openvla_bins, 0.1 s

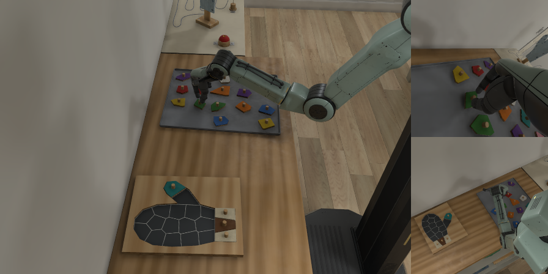R -20 -157 1593, -2 70 71, -47 -64 61, 5, tips 20 38 149, 21 73 151, 8 53 89, -13 48 80. Base. Camera 1046, 1 -72 -70

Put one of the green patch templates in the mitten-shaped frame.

128 131 130 128 128 128 0 128 130 128 128 127 128 128 128 128 128 128 128 128 128 128
